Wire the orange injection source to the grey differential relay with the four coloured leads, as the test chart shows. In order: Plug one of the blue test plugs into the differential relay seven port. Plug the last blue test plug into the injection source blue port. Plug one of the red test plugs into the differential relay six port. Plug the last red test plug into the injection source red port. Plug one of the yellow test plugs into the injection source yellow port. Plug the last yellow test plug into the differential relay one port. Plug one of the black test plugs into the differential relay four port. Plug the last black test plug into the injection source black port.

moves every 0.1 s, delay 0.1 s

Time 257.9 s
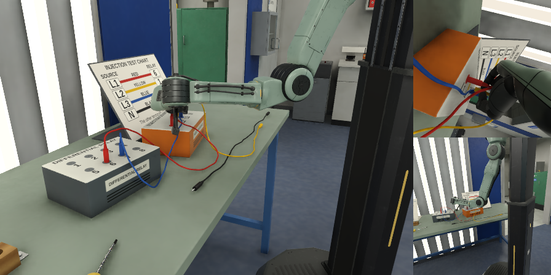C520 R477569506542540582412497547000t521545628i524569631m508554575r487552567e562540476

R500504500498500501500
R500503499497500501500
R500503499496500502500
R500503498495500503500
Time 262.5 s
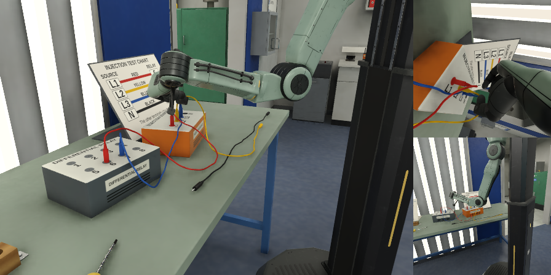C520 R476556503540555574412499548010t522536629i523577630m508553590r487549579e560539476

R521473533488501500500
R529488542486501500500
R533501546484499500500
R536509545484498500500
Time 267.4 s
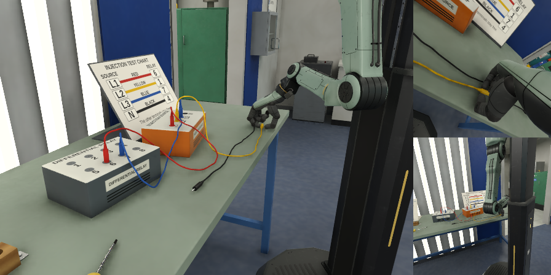C520 R558602555502600505411500545006t522538628i524574629m508553590r487549579e606543460

Rt500504500i500498501
Ri500497501
Rt500504500i500497501
Rt500503500i500497501
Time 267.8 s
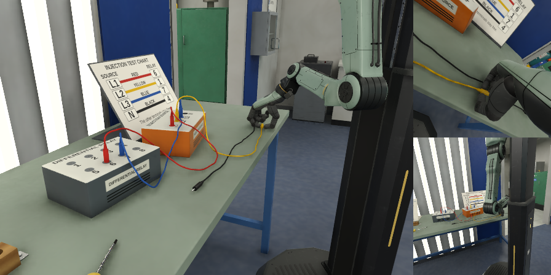C520 R558602555502600505411500545002t522541628i524572629m508553590r487549579e606543460

Rt500503500i500497501
Rt500502499i500498500m500500499
Rt501511494i502489495m500500497r500500497
Rt503519489i504482490m500499496r500500496
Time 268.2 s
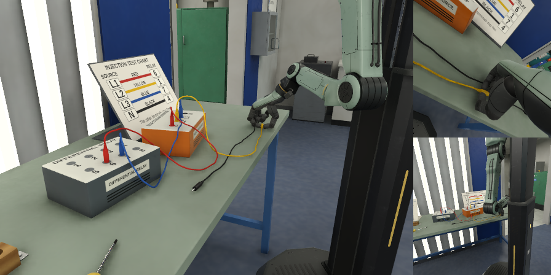C520 R558602555502600505411500545000t522543628i524570630m508553589r487549579e606543460

Rt503521488i504480489m500500496
Rm500500496r500500497
Rm500500496r500500497
R501504499i504480488m500500496r500500497
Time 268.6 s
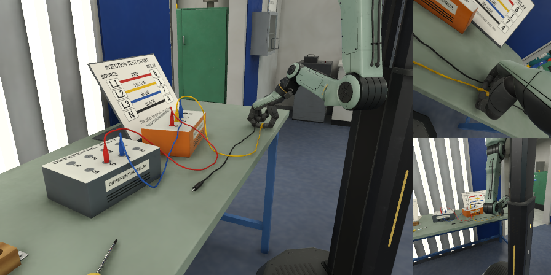C520 R558602555502600505411500545000t523546627i525570630m508552584r487549575e606543460

Rm500500496r500501497
Rm500500496r500501497
hold
Rm500501497r500501497
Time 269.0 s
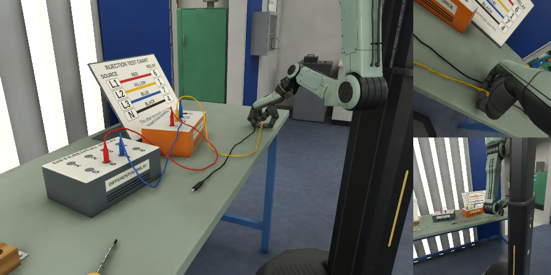C520 R558602555502600505411499545000t523546627i525570630m508552579r487550571e606543460

hold
hold
R501491500m500501499r500501499
R499477500500500500500
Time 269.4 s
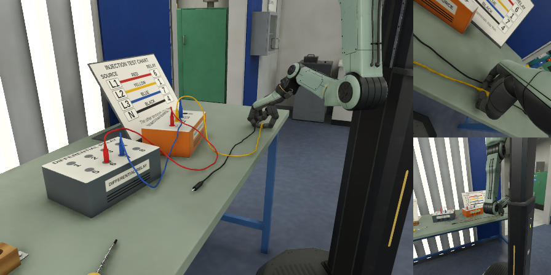C520 R558601555502600504411500545000t523546627i525569630m508553576r487551568e606543460

R490467500499499502500
R479466498496496503500
R463470496494494505500
R449476495491492508500
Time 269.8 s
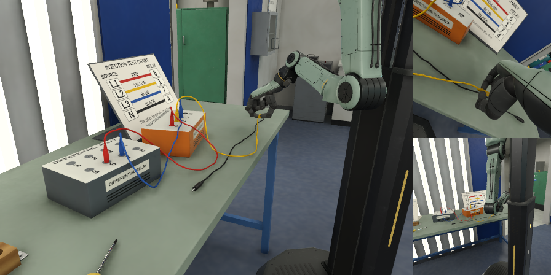C520 R551587554499600501409498542000t523546627i525569630m508554576r487551568e607545466

R442481493490491509500
R439483492490491508500
R439485490490492508500
R439486489490492508500
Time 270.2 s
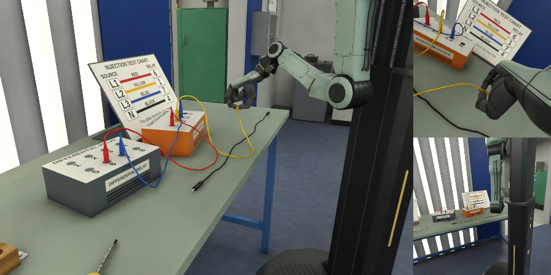C520 R525579550489598487405493530000t523546627i525569630m508554576r487551568e603548483

R439487489491492507500
R439487488491493506500
R439488486491494505500
R439488484492494505500
